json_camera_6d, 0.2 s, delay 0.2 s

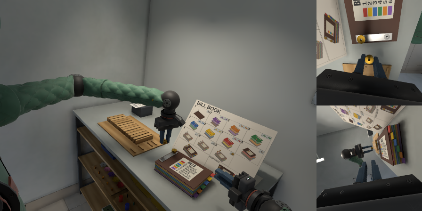R 221 251 716, -53 -29 80, -6 95 31, 14. L 31 169 957, -10 92 37, -87 10 -49, 24. Base. Camera 605, 10 -93 -36
{"right": {"position": [0.221, 0.251, 0.716], "rotation": [0.846, -0.120, 0.519, -0.057, 0.949, 0.311], "gripper": 0.014}, "left": {"position": [0.031, 0.169, 0.957], "rotation": [0.488, 0.373, -0.790, -0.867, 0.099, -0.489], "gripper": 0.024}, "base": [0.000, 0.000, 0.000]}

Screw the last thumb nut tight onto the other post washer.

{"right": {"position": [0.221, 0.251, 0.716], "rotation": [0.846, -0.120, 0.519, -0.056, 0.949, 0.311], "gripper": 0.014}, "left": {"position": [0.027, 0.190, 0.885], "rotation": [0.667, 0.343, -0.661, -0.737, 0.174, -0.653], "gripper": 0.000}, "base": [0.000, 0.000, 0.000]}
